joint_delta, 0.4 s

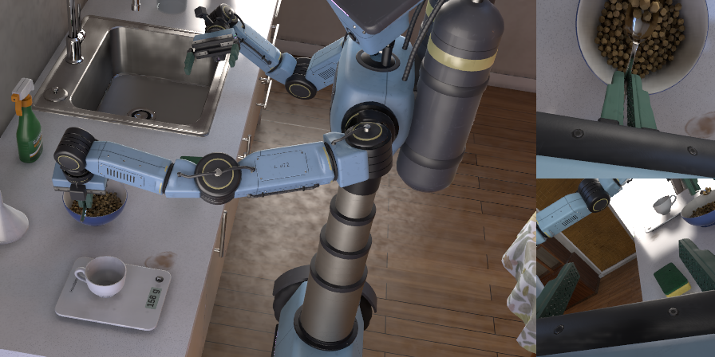R joints 28 24 -3 103 -69 87 -30, 426 -134 233, -4 100 -7, 93 1 -37, 110. L joints 77 24 -51 34 -109 94 -78, 625 294 101, 3 -28 -96, -99 -11 0, 6. Torso joints 343. Camera 163 1585 1371, 3 -76 -65, -99 -13 10

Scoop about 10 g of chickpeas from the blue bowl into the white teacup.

L499511550454563499446494
